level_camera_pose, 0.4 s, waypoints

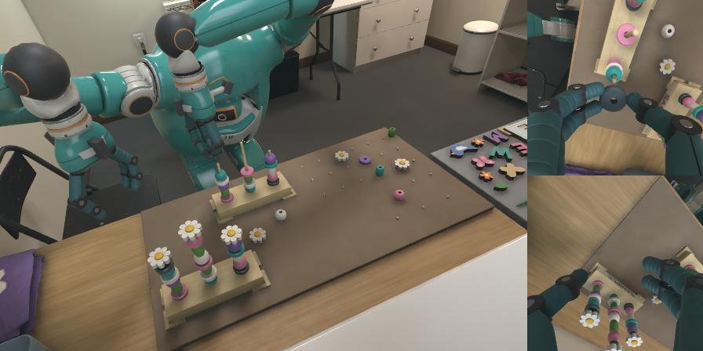R -312 366 402, 0 100 1, 40 -1 92, 60, tips 0 -39 145, 12 38 147, -12 38 146. L -159 383 542, 0 100 -1, 59 -1 -81, 24, tips 0 21 145, 12 -20 146, -12 -22 147. Base. Camera 581, -8 65 75, 99 12 0
R422592351500600501540499592060t500500500i500500500m500500500 L460596385500600499559499419024t500500500i500500500m500500500 B500500500

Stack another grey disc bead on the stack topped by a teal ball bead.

R422592351501600502540498592059m500500501 L462602387501600499559499419010t500495499i500502500m500503500
